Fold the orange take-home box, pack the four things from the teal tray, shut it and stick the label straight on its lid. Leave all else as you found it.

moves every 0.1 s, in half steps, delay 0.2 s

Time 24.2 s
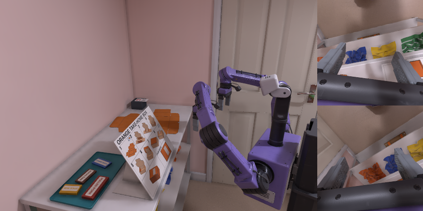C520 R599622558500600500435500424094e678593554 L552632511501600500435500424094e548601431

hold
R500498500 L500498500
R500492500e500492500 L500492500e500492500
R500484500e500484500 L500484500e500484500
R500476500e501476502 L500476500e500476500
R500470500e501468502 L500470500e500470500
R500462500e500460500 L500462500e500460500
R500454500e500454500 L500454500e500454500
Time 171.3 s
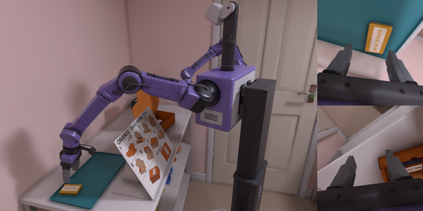C520 R545627598500600500437500422060e614526606 L392652440480598502491500400069e468545441

hold
hold
L500526497500504500500
L501548494500508500500
L501556494500508500500
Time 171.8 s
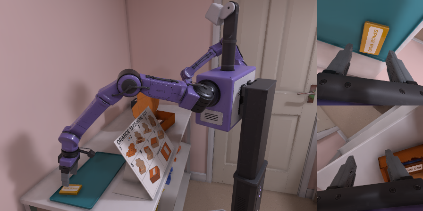C520 R545627598500600500437500422060e614526606 L392654438479598501495500400069e467547441

L500546497
L500538500
L502532499
L501520502
hold
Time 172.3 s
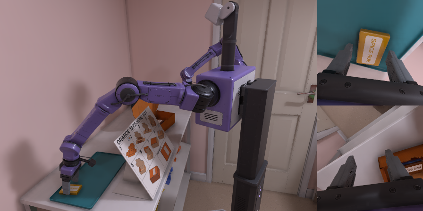C520 R545627598500600500437500422060e614526606 L391665437480598502490500400069e465555440

hold
hold
L500498500500502500460
L500498500500500500460
L500500500500500500460
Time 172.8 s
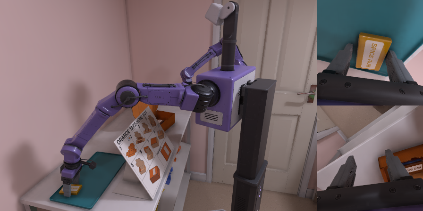C520 R545627598500600500437500422060e614526606 L392667437479598502490500400069e465557441

L500500500500500500490
L500500500500500500490
L500500500500500500490
L500496500
L500488500
L500472500
L500452500
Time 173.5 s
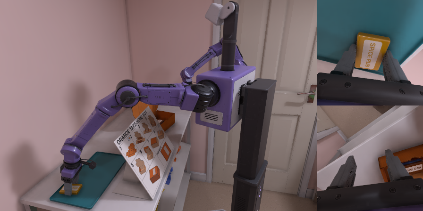C520 R545627598500600500437500422060e614526606 L392667437479598502490500400054e465557440

L502436499
L502426499
L502440499
L500466500
L500490500
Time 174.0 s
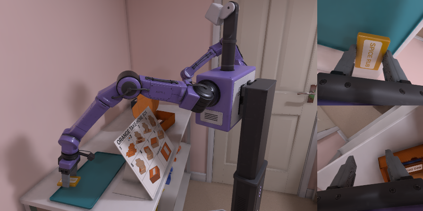C520 R545627598500600500437500422060e614526606 L391654437479598502490500401054e467548440

hold
L500500500
hold
L507486515500508500500
L520464540500520500500
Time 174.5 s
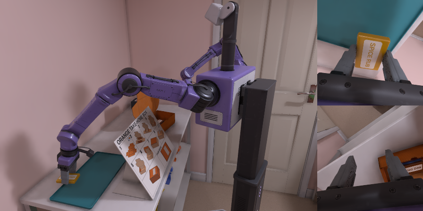C520 R545627598500600500437500422060e614526606 L391652437480598502490500400054e468545440

L531444566500532500500
L538432580500540500500e530434501
L543432587500544500500
L545436590500546500500
L546446591499546498500
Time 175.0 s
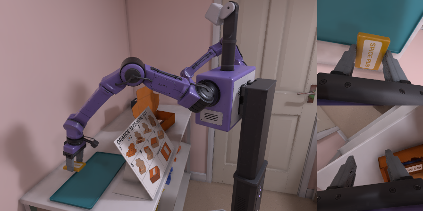C520 R545627598500600500437500422060e614526606 L397642449480598506469500405054e472536441

L549456594500544497500
L554466598500544497500
L558474600500544500500
L563482601500544500500
L564488603500544500500
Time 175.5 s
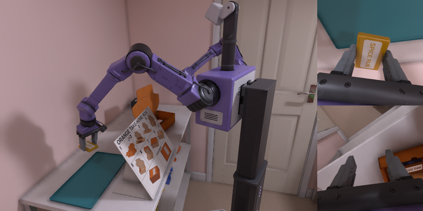C520 R545627598500600500437500422060e614526606 L408631471484598513438500422054e479524443

L564490603502544499500
L564492600502544499500
L564492600502546499500
L564494600499546498500
L564492600500544500500
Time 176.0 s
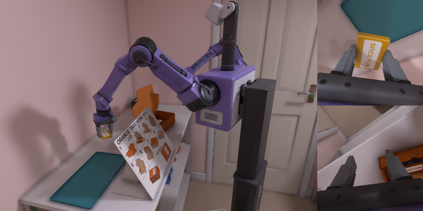C520 R545627598500600500437500422060e614526606 L423628495489598518414500449054e482519449

L565492602500544500500
L567492600502544499500
L566494599502544499500
L567496598502544499500
L570496595500544500500
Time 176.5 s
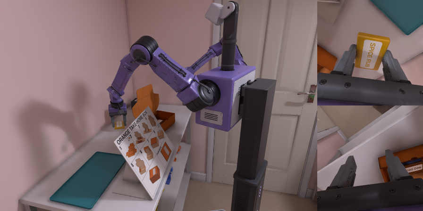C520 R545627598500600500437500422060e614526606 L438626519496598520401500483054e483519458

L573498592500544500500
L573500592502544499500
L576502590502544499500
L576504590502542499500
L576506590500542500500
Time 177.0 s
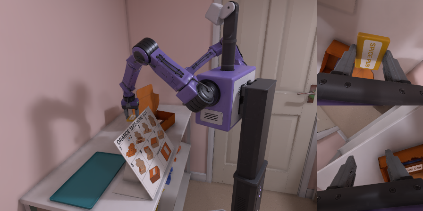C520 R545627598500600500437500422060e614526606 L455626541504598520402500519054e483521469

L572510591500542500500
L570518595500536500500
L567526598
L565532602
L562538604503500500500
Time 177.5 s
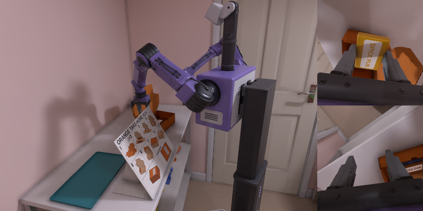C520 R545627598500600500437500422060e614526606 L472629563510598517413501549054e485527484

L559544604
L556552599
L548564587
L539582566
L523586541
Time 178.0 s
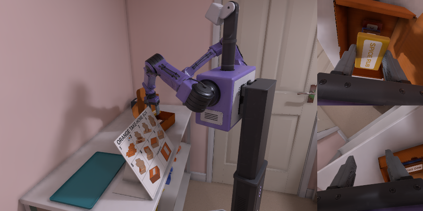C520 R545627598500600500437500422060e614526606 L486639586511598517414501551054e493541504

L510576518
L498556504
L496540498
L499524498
hold
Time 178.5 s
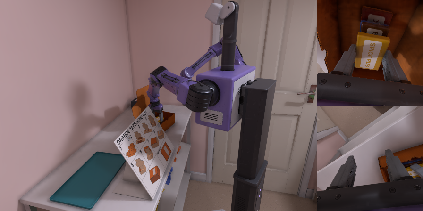C520 R545627598500600500437500422060e614526606 L491656594511598518414500550054e498558513

L500504500500500500515
hold
hold
hold
hold
